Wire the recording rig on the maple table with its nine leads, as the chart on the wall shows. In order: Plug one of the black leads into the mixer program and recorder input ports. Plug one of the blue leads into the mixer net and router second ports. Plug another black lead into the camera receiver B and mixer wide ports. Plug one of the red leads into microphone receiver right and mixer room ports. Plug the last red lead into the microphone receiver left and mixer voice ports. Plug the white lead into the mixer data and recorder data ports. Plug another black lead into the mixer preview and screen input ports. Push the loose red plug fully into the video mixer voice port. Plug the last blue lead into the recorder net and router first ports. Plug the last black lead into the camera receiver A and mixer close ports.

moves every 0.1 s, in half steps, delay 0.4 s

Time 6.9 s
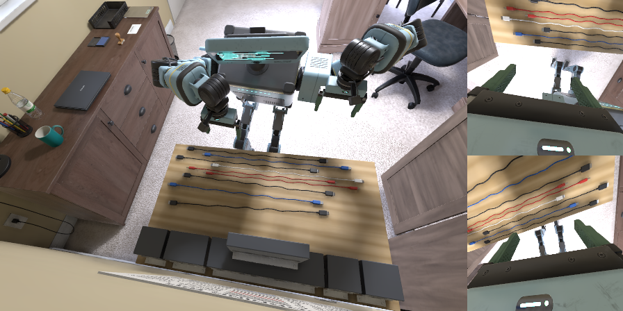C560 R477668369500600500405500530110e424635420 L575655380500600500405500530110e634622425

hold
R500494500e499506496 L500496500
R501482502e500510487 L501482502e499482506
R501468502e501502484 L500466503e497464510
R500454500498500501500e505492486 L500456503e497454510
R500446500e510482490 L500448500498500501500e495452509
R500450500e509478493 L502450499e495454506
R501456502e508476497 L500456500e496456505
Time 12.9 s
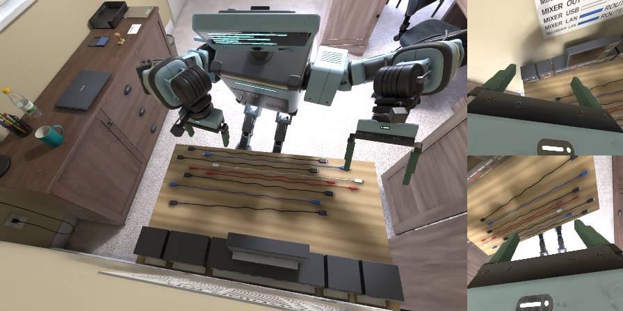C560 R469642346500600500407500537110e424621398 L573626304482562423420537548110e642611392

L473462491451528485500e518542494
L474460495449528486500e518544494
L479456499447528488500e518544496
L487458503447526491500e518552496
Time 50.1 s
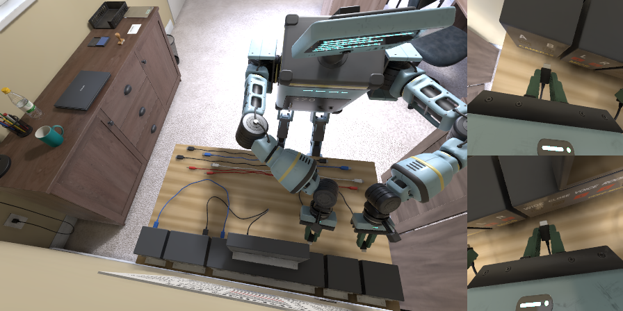C560 R554719283491587451402500519019e504654360 L597718278494587451401500513019e662645343

hold
R499500498 L500500497
R493502491 L503500488503502500500
R489504483502498499500 L504500479
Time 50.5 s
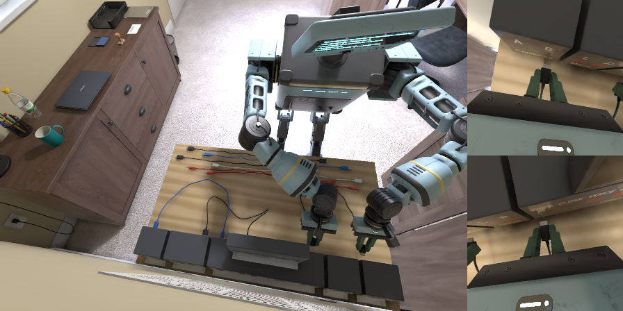C560 R555721281493587451401501515019e505655360 L596720276492587451401500516019e661646343

R492504483 L501500479e488498497
R496500485500500500500 L498500484
R499498486 L497498487
R499500486 L500500487
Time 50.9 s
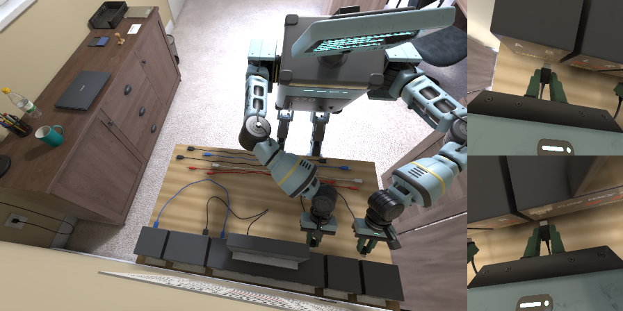C560 R554721280493587451401501515019e505655360 L597720274491587452401499517019e661647343

R498500484 L499500486
R497500480 L498500481
R497500477 L496500478
R496500475 L496500475
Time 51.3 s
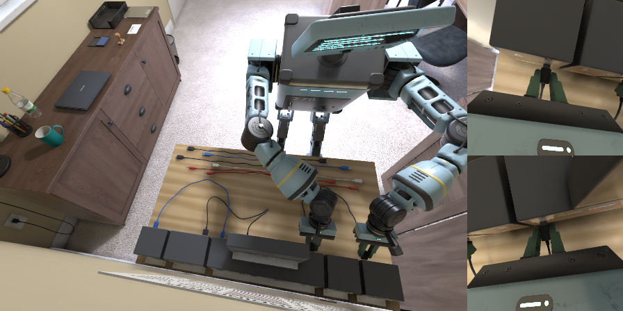C560 R554721276494587452401501514019e508657360 L596720271491588453402499517019e658647342

R497500477
R496500482
R498500491 L499500496
R500500500 L499500506
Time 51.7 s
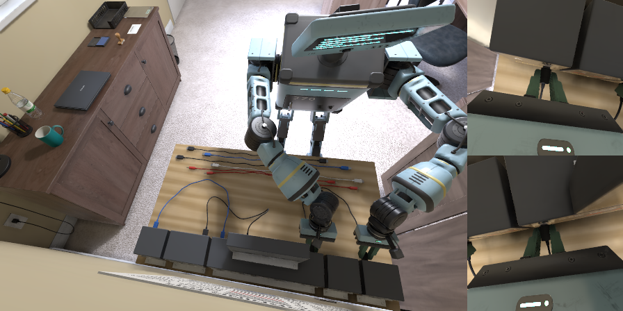C560 R553721275493588453401500515019e510658360 L596719269492588454401500517019e657648342

R500500503 L501500507
hold
hold
hold
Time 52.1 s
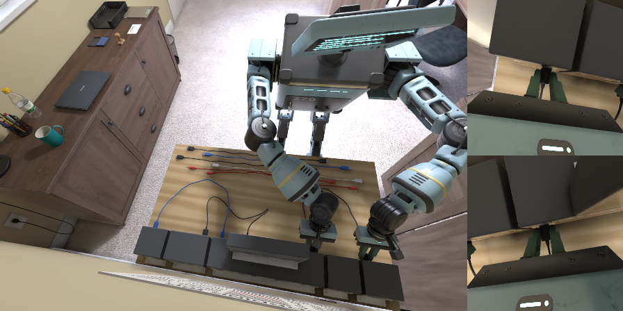C560 R553721275493588452401500515019e510658360 L596720269491588453401500517019e657648342

hold
R500500503
R501500504
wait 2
R499498506501500502510 L501500507502500499510
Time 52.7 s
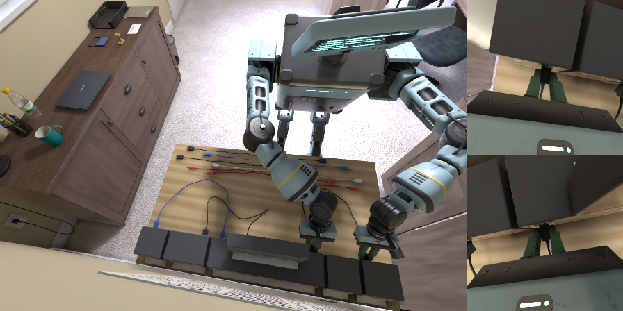C560 R553722275494587451401501514019e509657360 L596720269491587452401499517019e658648342

R499498506501500502509
hold
hold
R501492504 L501490504
R502472516 L503470513
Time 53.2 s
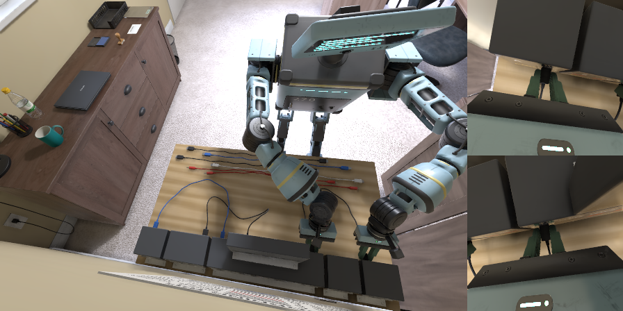C560 R553722275493587451401500515026e508657360 L596720269491587452401500517019e658648342

R489458534500506500500 L503456530500494500500
R463456554500516500500 L507458548500482500500
R439468565500526500494 L506468554500472500493
R428480566500532500500 L505482552500466500500
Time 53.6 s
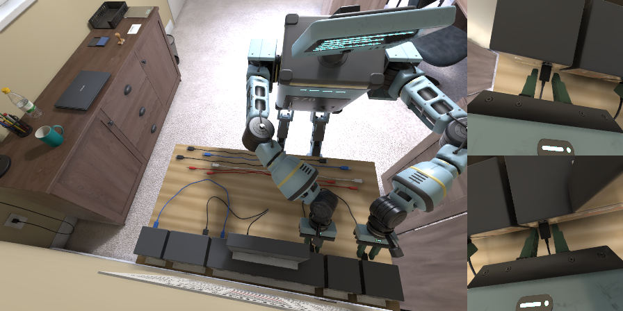C560 R553721276493587451401500514028e508656360 L596719270492588452401500517029e658647342

R422492566502532499500e432468523 L506494551500464500500
R421496564500532500500e436474525 L508498549500464500500e487482500
R421496564501534502500 L507498548500462500500
R419496563501534502500 L505498549500462500500
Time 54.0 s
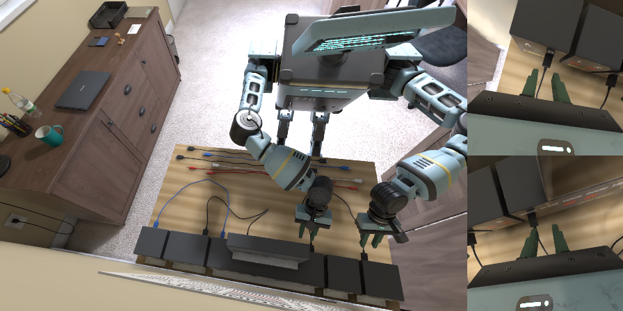C560 R546712287488587452403500525024e496648362 L598710279497587451400500505021e662640344

R419500563501534502500 L504502550500464500500
R421502564500534500500 L504502550499464498500
R421504564502534499500 L505504549500464497500
R421506564503534500500 L505506549502464499500
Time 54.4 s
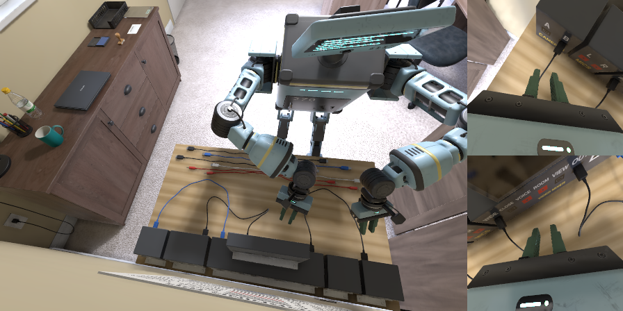C560 R530710301477587456412501548022e481643368 L600709290511587452403499477022e661636345

R424510565501534502500 L505508552500464500500
R424512565501534502500 L505510552500464500500e482500496
R424514565501534502500 L505514552500464500500e479500496
R424516565500532500500 L505514552500464500500
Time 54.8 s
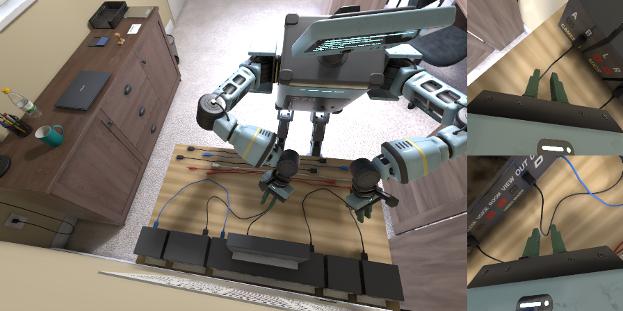C560 R512710315467587463427501569022e468642376 L601710302524587457413500451022e657635344

R424518565500532500500e452508550 L505516552500464500500
R424520565501532502500e455508550 L505518552502462499500
R425522563501532502500e458512553 L503520553502462499500
R426522565500534500500e459514558 L502520552500464500500
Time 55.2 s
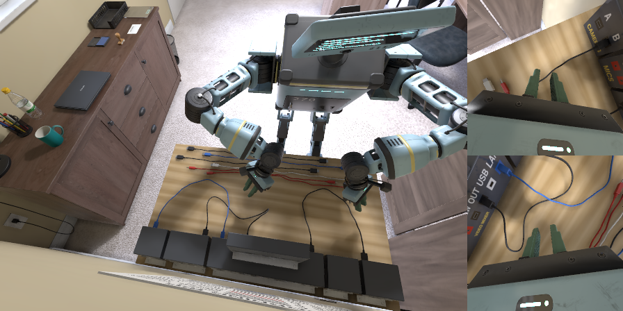C560 R493713331457587475450501586022e453644388 L602713315536587466432500426022e653636343

R426520565500534500500 L502520552500464500500
R426520565501532502500 L503520553500464500500
R436518558501528502500 L501516547500468500500
R450514544500522500500 L503512536502476499500
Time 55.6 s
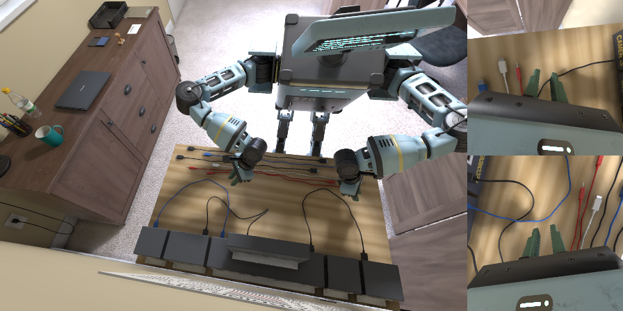C560 R478717344453587484469500595022e446645397 L603716325544587477453500412022e650638342

R468510527500514500500 L502508522502486499500
L500504510500494500500
hold
R500500500
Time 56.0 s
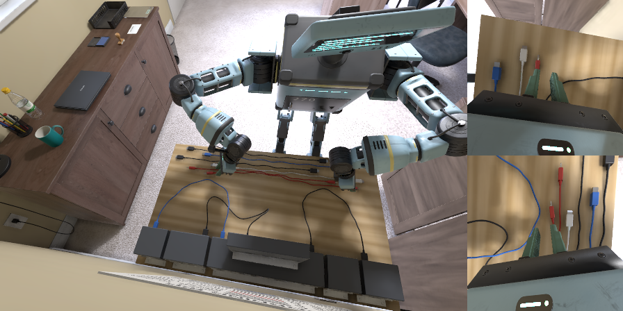C560 R463721358450586496493500600022e438649411 L604720336548587489478500402022e648642341

hold
R496506501 L504506499
R488514497 L513514497
R479522496 L519522495
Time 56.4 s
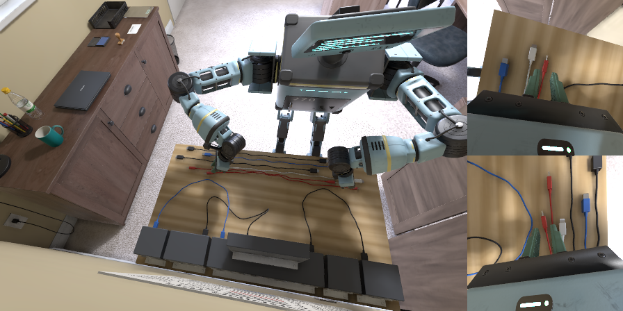C560 R459722362450587499499501600022e436650416 L604721339549587492484500401022e648643341

R475526497 L524528494
R480528498502500499500 L520530497
R489526499 L512526499
R494520499 L507520499
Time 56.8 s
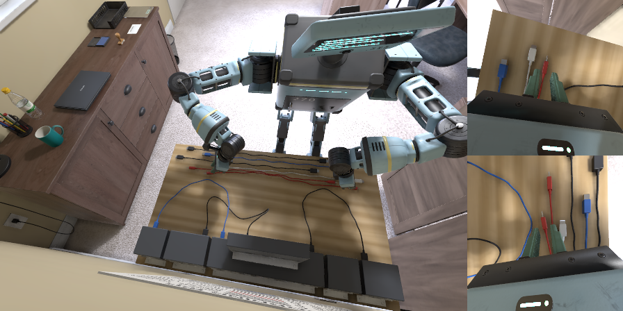C560 R457724362450586499499500600022e436651416 L606723339549587493484500401022e649644341

R496516501 L504516499
R497510500 L503512500
R499504498
hold
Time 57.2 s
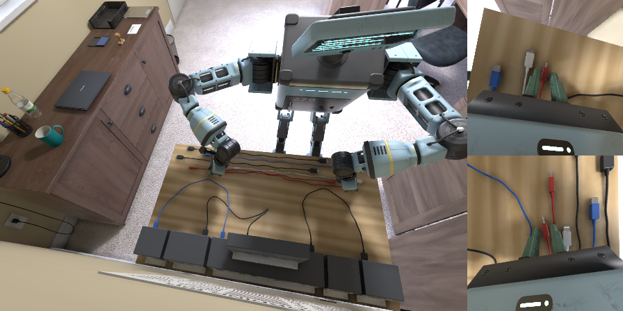C560 R453730361450587500499499600022e436653417 L610729338549587493484500401022e652647341

R500502500498500501478 L499500498500500500478
hold
hold
hold
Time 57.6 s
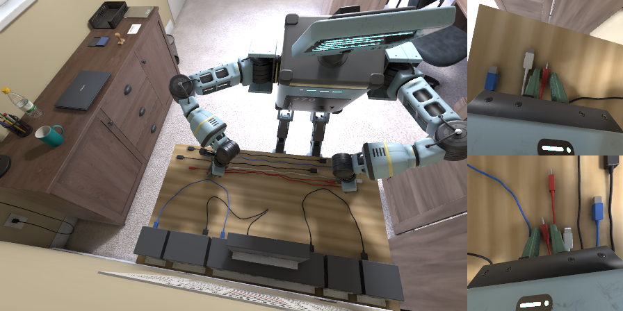C560 R453732361450587500500499600022e436654417 L610731338549587492484500401022e652649341

hold
hold
R504484492499496498500 L496482495500504500500e498482501
R511464484499492498500e502482496 L491462489500508500500e495466504
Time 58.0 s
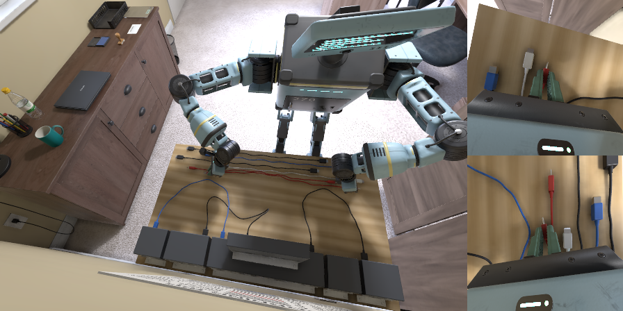C560 R453732361450586500500500600010e436654417 L610731338549587492484500401010e652649341

R520444477500488500500 L488442481500512500500e498458504
R531434468500482500500 L483432475500520500500e498460507
R544444456500476500500 L476444466500528500500
R555460444500470500500 L469462453500534500500
R560480441503468500500 L468480452502536499500
